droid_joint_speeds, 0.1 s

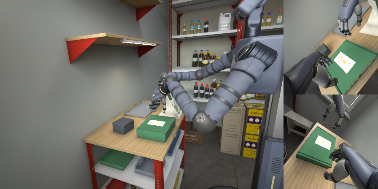R joints 56 33 -59 77 85 -67 -46, 583 -123 162, -1 -2 -100, 23 97 -2, 47, tips 15 16 124, 21 78 126, 4 78 125, -13 78 122, -27 80 110. L joints 33 23 -39 110 26 -88 27, 526 92 184, -5 2 -100, -95 32 6, 48, tips 15 -15 125, 21 -78 125, 4 -77 126, -13 -78 122, -28 -80 110. Torso joints 842. Base. Camera 247 995 536, 39 -89 -25, -92 -39 -5

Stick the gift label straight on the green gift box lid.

[-0.08, -0.35, -0.08, -0.40, -0.14, 0.20, -0.13, 0.59, 0.000, -0.045, 0.001, 0.000, 0.059, 0.000, 0.000, 0.059, 0.001, 0.000, 0.000, 0.000, 0.000, 0.000, 0.000, 0.21, -0.58, -0.16, -1.05, -0.44, 0.13, 0.39, 0.65, 0.000, -0.017, 0.001, 0.000, -0.019, 0.000, 0.000, 0.000, 0.000, 0.000, -0.018, 0.000, 0.001, -0.016, 0.002, 0.001, 0.000, 0.000, 0.00]
